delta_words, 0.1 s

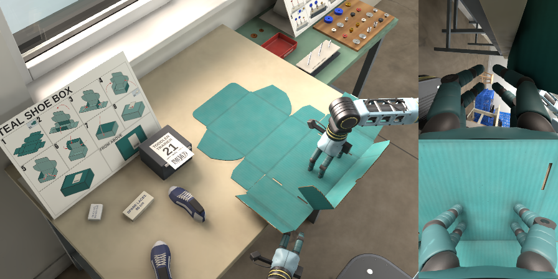R 364 1069 751, -1 100 0, 69 0 73, 84, tips 18 -50 131, 19 50 131, -19 50 131, -19 -50 131. L 246 1120 523, 38 27 88, 11 -96 24, 13, tips 19 15 131, 19 -14 131, -19 -14 131, -19 15 131. Base. Camera 1866, 1 79 61, 100 -1 0

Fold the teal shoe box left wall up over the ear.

R right 1 down 10 tipaway 0 open 2t500498500i500501500m500501500r500498500 L up 23 away 8 tipnear 2 cw 2 tipleft 1 open 1t500500500i500500500m500500500r500500500 B500500500
